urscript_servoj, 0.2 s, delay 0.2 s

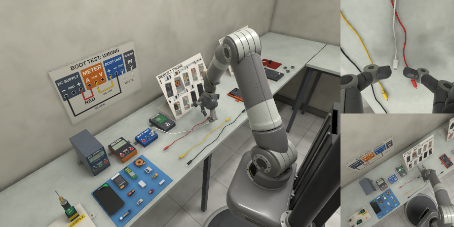R joints 24 29 -20 113 5 43 -31, 446 -332 875, 5 -3 -100, 83 -56 6, 21, tips 0 -23 158, 30 125 156, 0 21 160, -30 125 157. Torso joints 717. Base. Camera 84 592 1721, 43 -64 -63, -85 -52 -6
servoj([0.4236, 0.4977, -0.3452, 1.9779, 0.0847, 0.7555, -0.5447])
rq_move(219)
set_thumb([0.000, -0.023, 0.158])
set_index([0.030, 0.125, 0.156])
set_middle([0.000, 0.021, 0.160])
set_ring([-0.030, 0.125, 0.157])
set_torso([0.717])
set_base([0.000, 0.000, 0.0000])

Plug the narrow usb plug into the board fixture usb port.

servoj([0.4346, 0.5312, -0.3345, 1.9732, 0.1065, 0.7340, -0.5425])
set_thumb([0.000, -0.024, 0.158])
set_base([0.000, 0.000, -0.0002])
